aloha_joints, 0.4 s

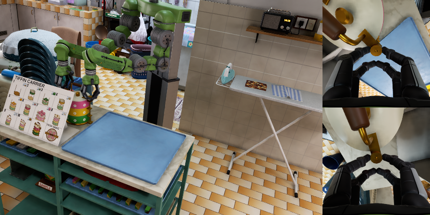R joints -20 54 1 57 122 146 123, 639 5 1004, 0 0 -100, 95 31 0, 23, tips 19 -19 146, 18 20 147, -18 7 143, -18 -7 143. L joints -2 -3 85 28 125 142 116, 546 186 1003, 0 0 -100, -98 19 0, 21, tips 18 18 147, 18 -19 147, -18 -6 142, -18 6 143. Torso joints 757. Base. Camera 1156 1605 1761, -56 -69 -46, -81 58 11
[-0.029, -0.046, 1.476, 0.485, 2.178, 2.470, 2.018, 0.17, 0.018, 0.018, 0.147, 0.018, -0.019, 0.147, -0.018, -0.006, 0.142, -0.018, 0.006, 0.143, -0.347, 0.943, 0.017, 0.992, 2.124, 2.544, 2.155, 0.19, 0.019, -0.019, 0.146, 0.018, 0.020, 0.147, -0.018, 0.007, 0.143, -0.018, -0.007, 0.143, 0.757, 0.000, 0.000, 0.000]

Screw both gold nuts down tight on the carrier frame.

[-0.028, -0.046, 1.477, 0.484, 2.180, 2.470, 2.014, 0.05, 0.018, 0.002, 0.141, 0.019, 0.004, 0.138, -0.018, 0.003, 0.138, -0.018, -0.003, 0.139, -0.347, 0.943, 0.016, 0.992, 2.120, 2.547, 2.168, 0.29, 0.018, -0.027, 0.146, 0.018, 0.026, 0.146, -0.018, 0.021, 0.145, -0.018, -0.021, 0.145, 0.757, 0.000, 0.000, 0.000]
